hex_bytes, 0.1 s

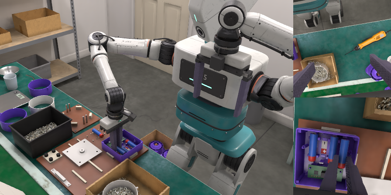R -107 875 966, 0 100 0, -68 0 -73, 17. L 216 480 730, 0 100 0, 72 0 -69, 128. Base. Camera 928, 1 54 84, 100 -3 0

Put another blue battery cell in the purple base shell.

7FE80380E800800800FFF800800800800800800000800800800
